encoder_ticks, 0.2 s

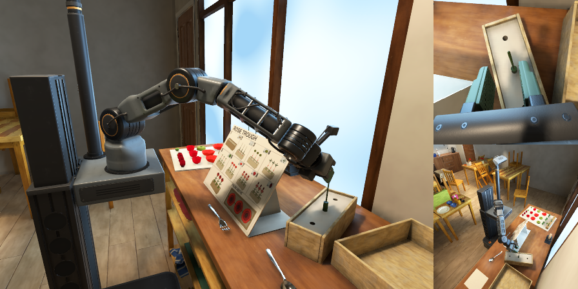R joints 49 58 60 59 56 80, 590 -404 209, 73 24 -64, 32 -95 0, 36. Torso joints 577. Base. Camera 59 -934 500, 34 90 -28, 93 -36 0
2604,2706,2735,2717,2681,2959,36,577,0,0,2048

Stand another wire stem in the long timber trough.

2596,2632,2735,2676,2718,3037,36,577,0,0,2048
